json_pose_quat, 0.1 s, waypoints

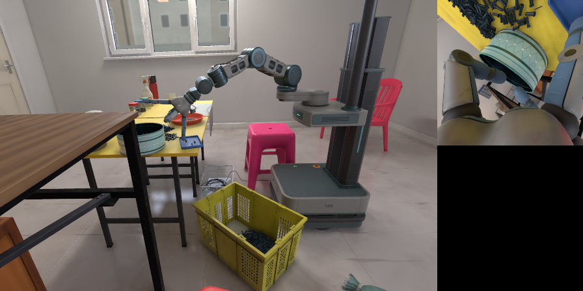R 873 281 730, 77 13 -62, -17 99 0, 26, tips 0 -23 128, 124 0 138, 0 23 127, -124 0 138. Camera 572 1282 997, 4 -93 -36, -100 -3 -3
{"arm": {"position": [0.873, 0.281, 0.730], "rotation": [0.435, -0.076, 0.897, 0.038], "gripper": 0.026, "thumb": [0.000, -0.023, 0.128], "index": [0.124, 0.000, 0.138], "middle": [0.000, 0.023, 0.127], "ring": [-0.124, 0.000, 0.138]}}

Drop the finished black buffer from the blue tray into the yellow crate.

{"arm": {"position": [0.862, 0.278, 0.724], "rotation": [0.435, -0.076, 0.897, 0.037], "index": [0.125, 0.000, 0.138], "ring": [-0.124, 0.000, 0.137]}}
